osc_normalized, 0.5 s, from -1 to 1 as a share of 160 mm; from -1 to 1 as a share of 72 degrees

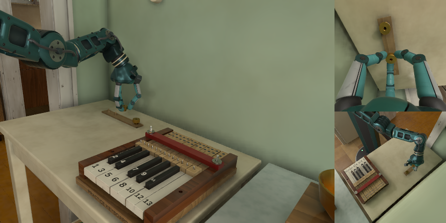R 299 577 56, 0 0 -100, -97 -22 0, 20, tips 0 -17 152, 17 10 152, -16 9 152. Base. Camera 513 -300 358, -6 94 -33, 99 8 6

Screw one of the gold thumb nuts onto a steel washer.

[0.004, 0.001, 0.265, 0.000, 0.000, 0.000, 0.93, 0.000, 0.000, 0.000, 0.000, 0.000, 0.000, 0.000, 0.000, 0.000, 0.000, 0.000, 0.000]
